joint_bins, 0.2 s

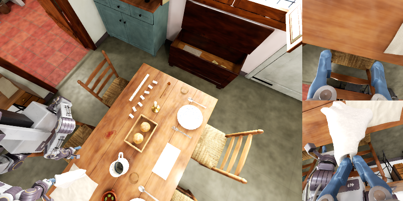R joints 166 -2 6 97 -16 -82 22, 346 -165 1090, -24 0 -97, -1 -100 0, 1. L joints 120 -10 72 109 59 -20 30, 251 -44 875, 0 0 -100, 0 -100 0, 72. Torso joints 418. Base. Camera 776 336 1927, -21 27 -94, 85 52 -5

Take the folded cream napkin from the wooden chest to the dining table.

128 128 128 128 128 128 128 0 128 128 128 128 128 128 128 255 128 128 128 128
